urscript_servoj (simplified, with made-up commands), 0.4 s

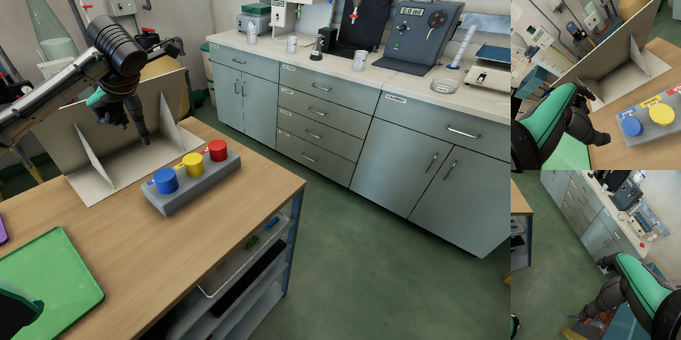R joints 36 112 -26 137 85 -54 43, 381 -321 257, -1 0 -100, 100 0 -1, 96, tips 15 -12 123, 21 106 124, 4 106 125, -13 107 122, -28 104 102. L joints 49 64 -31 110 37 -115 85, 466 426 236, 0 1 -100, -37 -93 -1, 52, tips 15 -1 124, 15 -92 126, 6 -43 74, -10 -40 66, -22 -39 59. Torso joints 327. Base. Head 17 39. Camera 103 25 531, 71 23 -67, 30 -96 -1
right: servoj([0.6209, 1.9604, -0.4530, 2.3830, 1.4794, -0.9357, 0.7588])
right: rq_move(0)
right: set_thumb([0.015, -0.012, 0.123])
right: set_index([0.021, 0.106, 0.124])
right: set_middle([0.004, 0.106, 0.125])
right: set_ring([-0.013, 0.107, 0.122])
right: set_little([-0.028, 0.104, 0.102])
left: servoj([0.8601, 1.1233, -0.5477, 1.9140, 0.6540, -2.0065, 1.4793])
left: rq_move(117)
left: set_thumb([0.015, -0.001, 0.124])
left: set_index([0.015, -0.092, 0.126])
left: set_middle([0.006, -0.043, 0.074])
left: set_ring([-0.010, -0.040, 0.066])
left: set_little([-0.022, -0.039, 0.059])
set_torso([0.327])
set_base([0.000, 0.000, 0.0000])
set_head([0.3005, 0.6808])

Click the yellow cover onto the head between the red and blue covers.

halt
